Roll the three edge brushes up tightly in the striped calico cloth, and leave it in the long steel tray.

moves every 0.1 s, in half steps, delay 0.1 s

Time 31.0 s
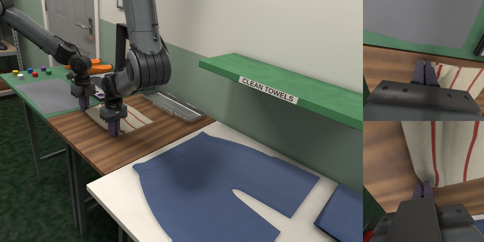C529 R443650472500600500571500571008e480550403 L400650516500600500571500570008e326543513

hold
hold
R506498500 L502498504
R506494500 L502494504
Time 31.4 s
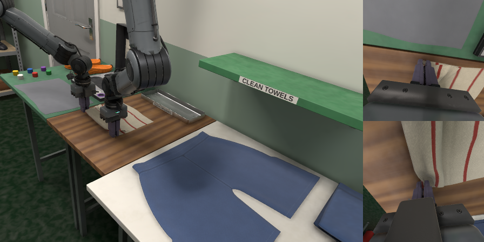C529 R443650472500600500571500571008e480550403 L400650516500600499571500570008e326543513

R503494500 L500494503
hold
hold
R500500500
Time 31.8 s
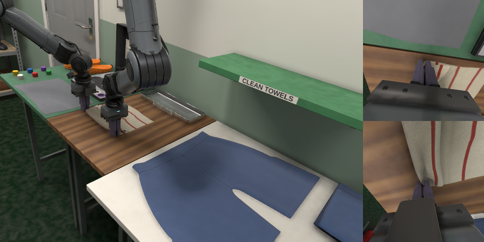C529 R444649472500600500571500570007e480550402 L400649517500600500571500570008e325543513

R500498503499500502500 L502498501
R505484507495500506500 L506486505496500505500
R511470512491500511500 L514472512491500511500
R522464524484500515500 L524464521484500515500
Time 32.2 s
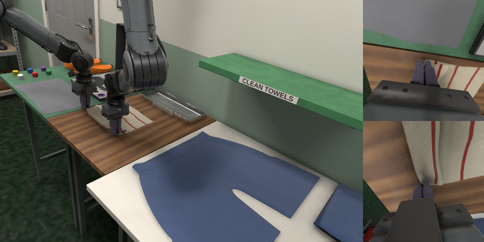C529 R445646473497600497571504570007e478550401 L401646517497600497571504570008e326543512

R534468531480500520500 L529466530480500520500
R540482534479500522500 L530480536479500524500
R541498532475500523500 L535498535478500526500
R537514534475500523500 L538514532476500525500
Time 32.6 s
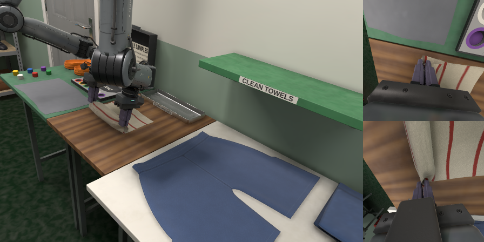C529 R452641480482597483569525568006e458554409 L407641524482597483569525568008e344550498

R530524536480498520495 L537524531479500522500
R525528529484498515500 L529528525484500515500
R519526521489500509508 L521526518491500511506
R510516513495500503500 L511516512495500506500
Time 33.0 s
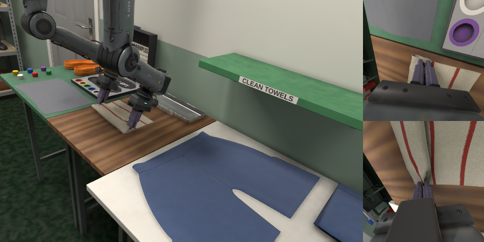C529 R458646486469590469563544564006e456555432 L414646531469590469564543564008e368555503

R506506505 L508506506
R502500501500500500500
hold
R502500501
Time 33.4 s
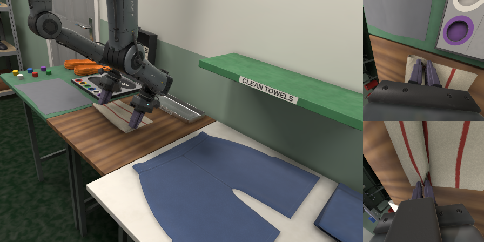C529 R460647488468589468563545563014e459555436 L416647532468589468563545563014e372555507

hold
hold
hold
R505482507 L505482507
R509462511501500498504 L509462511501500498505
